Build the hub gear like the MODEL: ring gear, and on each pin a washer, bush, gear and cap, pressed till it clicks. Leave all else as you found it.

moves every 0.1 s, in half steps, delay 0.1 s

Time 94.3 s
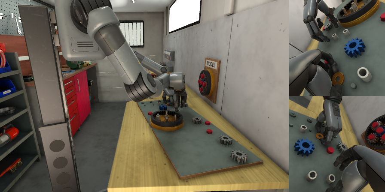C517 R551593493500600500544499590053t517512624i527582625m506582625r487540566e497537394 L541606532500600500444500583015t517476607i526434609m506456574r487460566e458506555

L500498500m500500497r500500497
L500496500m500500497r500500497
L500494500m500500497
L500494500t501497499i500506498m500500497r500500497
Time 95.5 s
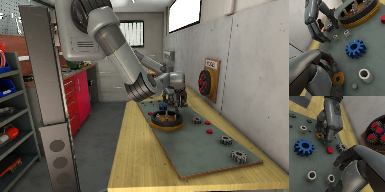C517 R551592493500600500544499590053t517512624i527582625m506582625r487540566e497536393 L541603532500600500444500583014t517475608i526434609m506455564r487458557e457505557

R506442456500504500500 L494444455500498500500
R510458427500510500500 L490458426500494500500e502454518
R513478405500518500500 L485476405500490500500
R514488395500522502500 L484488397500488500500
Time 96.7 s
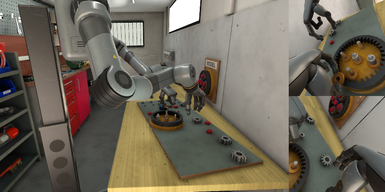C517 R559578440501600501575499566053t517512624i527582625m506582625r487540566e479529358 L532589477500600500427500568014t517475608i526434609m506455564r487458556e456509554

R503520480500504500500 L485494399500488498500
R501514494 L486496409498490498500
L488500424498492500500
R500500502 L492512453500496500500
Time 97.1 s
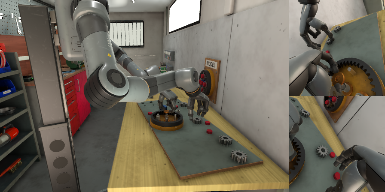C517 R560581433501600500578499563053t517512624i527582625m506582625r487540566e476528355 L529587456500600500421500561014t517475608i526434609m506455564r487458556e457521542

L495520479500498500500
L499516496
hold
hold
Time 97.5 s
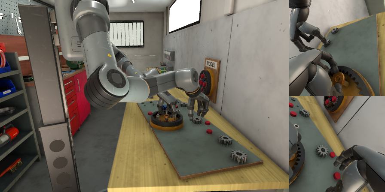C517 R560581433501600500578499563053t517512624i527582625m506582625r487540566e476528355 L528590449500600500419500559014t517475608i526434609m506455564r487458556e458524536

hold
hold
L498504498e504498501
L498508498
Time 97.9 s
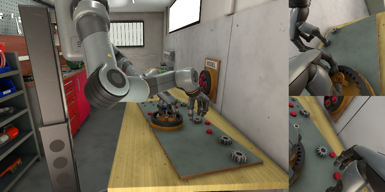C517 R560581433501600500578499563053t517512624i527582625m506582625r487540566e477528355 L528590449500600499419500559014t517475608i526434609m506455564r487458556e458524537

L500508500
L502508500
L502510500
L500510500
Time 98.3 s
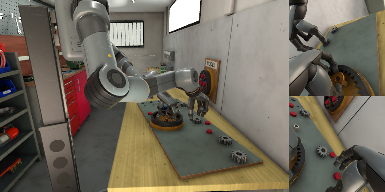C517 R560581433501600500578499563053t517512624i527582625m506582625r487540566e477528355 L528592449500600500419500559014t517475608i526434609m506455564r487458556e458525536

L500510500
L500508498
L498506500
hold
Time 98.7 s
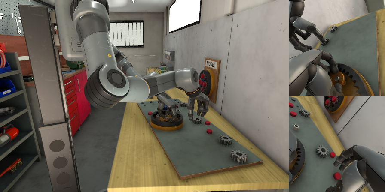C517 R560581433501600500578499563053t517512624i527582625m506582625r487540566e477528355 L528595449500600500419500559014t517475608i526434609m506455564r487458556e458525535

L500500500
hold
Lt501498499i500504498r500499500
Lt500499500i500501500r500499500
Lt500501500i500499500r500501500
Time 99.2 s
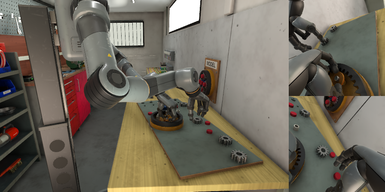C517 R560581433501600500578499563053t517512624i527582625m506582625r487540566e477528355 L528595449500600500419500559014t517475608i526434609m506455564r486457556e458526535

Lt500502500i500498500r500501500
Lt500503500i500497500
Lt500503500i500495500m500501504r500501503
Lm500501507r500501505
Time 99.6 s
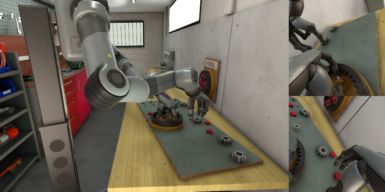C517 R560581433501600500578499563053t517512624i527582625m506582625r487540566e477528355 L528595449500600499419500559018t517477608i526432609m506455564r487458556e458526535

Lm500501507r500502506
L500498500m500500506r500501506
L500490500
L500478500m500500502r500500503
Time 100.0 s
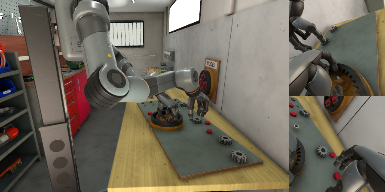C517 R560581433501600500578499563053t517512624i527582625m506582625r487540566e477528355 L528594449500600500419500559020t517479608i526429609m506456572r487460564e458525535

L500466500m500500501
L500460500m500500501r500500502
L498468500m500500501
L498478500
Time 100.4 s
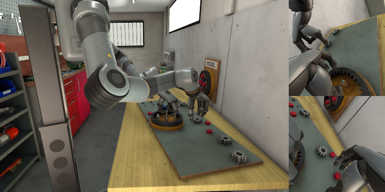C517 R560581433501600500578499563053t517512624i527582625m506582625r487540566e477528355 L528587449500600499419501559020t517479608i526429609m506456574r487460566e458524537

L500488500
hold
hold
R500490498 L500488502
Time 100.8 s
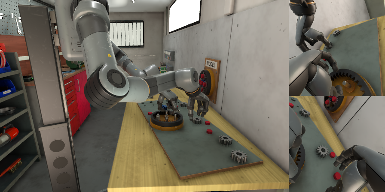C517 R560581433501600500578499563053t517512624i527582625m506582625r487540566e477528355 L528585449500600500419500559020t517479608i526429609m506456574r487460567e459523538

R503482494 L501476506
R509482477 L506476529500502500500
R518490460 L511488554500504500500e498470542
R520500454 L514504575500506500500
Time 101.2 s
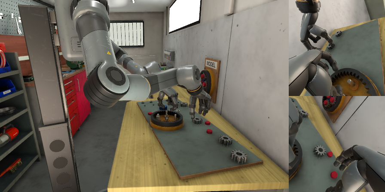C517 R561578430501600500578499563053t517512624i527582625m506582625r487540566e477526354 L529581453500600500420500560020t517479608i526429609m506456574r487460567e459521541

R520508456 L517516587500510500500
R512514469 L518522593500512500500
R506516485 L520522593500512500500
R501512496 L518522593500512500500
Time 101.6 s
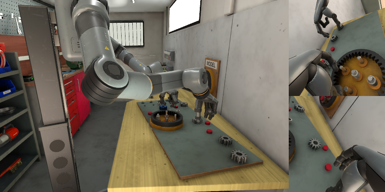C517 R565580422501600500578499563053t517512624i527582625m506582625r487540566e477523350 L533585472500600500424500565020t517479608i526429609m506456574r487460567e457513551

R500504500 L518522591500512500500
L516524579500510500500
L514522562500506500500
L509524540
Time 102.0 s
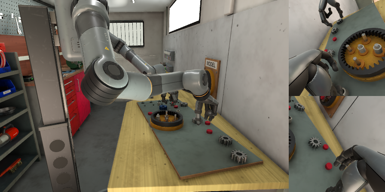C517 R565581422501600500578499563053t517512624i527582625m506582625r487540566e477523350 L536590490501600499430501571020t517479608i526429609m506456574r487460567e456504558

L502522516
L500514502
hold
hold
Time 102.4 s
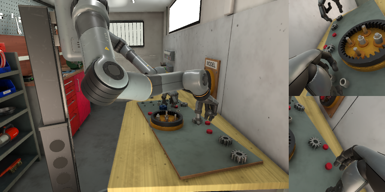C517 R565581422501600500578499563053t517512624i527582625m506582625r487540566e477523350 L537594493501600499430501572020t517479608i526429609m506456574r487460567e457503558

hold
Lt500500501i500499502m500500501
Lt500505508i500492510m500499512
Lt500517514i502479515m500490532
Lt500529513i502473512m500462546
Lt500527506i502479504m500440536
